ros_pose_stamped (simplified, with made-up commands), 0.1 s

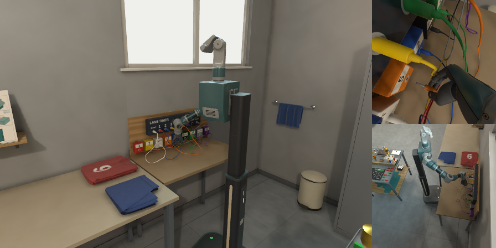R 595 -214 872, 45 36 -82, -25 -83 -50, 9, tips 14 34 124, 24 57 126, 6 59 125, -10 43 56, -22 42 51. Base. Camera -601 1145 1556, 59 -76 -26, -79 -61 0
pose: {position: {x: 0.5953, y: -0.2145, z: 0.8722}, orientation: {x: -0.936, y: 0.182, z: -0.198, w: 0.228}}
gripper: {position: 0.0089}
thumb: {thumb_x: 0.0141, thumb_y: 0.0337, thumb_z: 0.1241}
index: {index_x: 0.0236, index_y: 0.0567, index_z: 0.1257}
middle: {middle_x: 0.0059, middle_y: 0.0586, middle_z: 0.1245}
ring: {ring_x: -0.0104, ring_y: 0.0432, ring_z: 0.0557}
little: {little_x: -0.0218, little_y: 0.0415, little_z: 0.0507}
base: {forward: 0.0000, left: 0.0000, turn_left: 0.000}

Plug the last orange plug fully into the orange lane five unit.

pose: {position: {x: 0.6068, y: -0.2176, z: 0.8715}, orientation: {x: -0.934, y: 0.190, z: -0.199, w: 0.227}}
gripper: {position: 0.0000}
thumb: {thumb_x: 0.0174, thumb_y: 0.0538, thumb_z: 0.1167}
index: {index_x: 0.0212, index_y: 0.0453, index_z: 0.1218}
middle: {middle_x: 0.0055, middle_y: 0.0510, middle_z: 0.1210}
ring: {ring_x: -0.0102, ring_y: 0.0426, ring_z: 0.0557}
little: {little_x: -0.0213, little_y: 0.0414, little_z: 0.0512}
